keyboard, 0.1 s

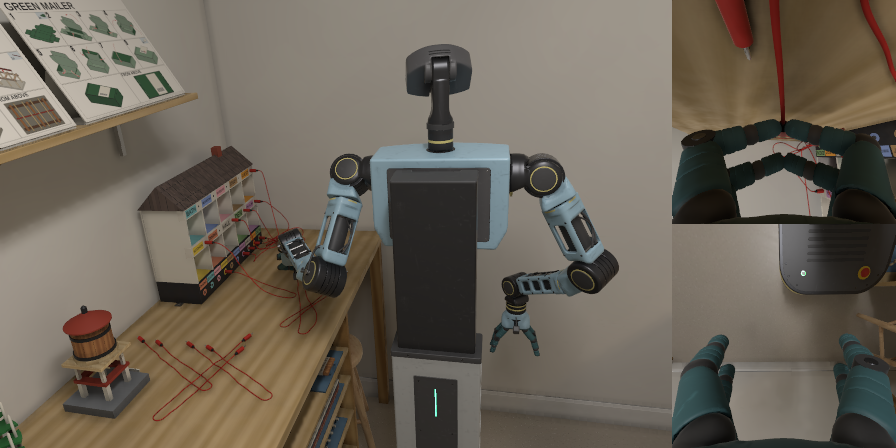R 478 1022 1438, 0 100 0, -96 0 27, 112, tips 19 -66 131, 19 66 131, -19 66 131, -19 -66 131. L -206 790 1674, -7 69 72, -100 0 -9, 2, tips 19 8 109, 19 -10 109, -19 -6 108, -19 7 108. Base. Camera 1681, -3 36 93, 100 8 0

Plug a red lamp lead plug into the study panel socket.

L> a1 r2 q1 x2 thumb 0 -1 0 index 0 1 -1 middle 0 1 0 ring 0 -2 -1
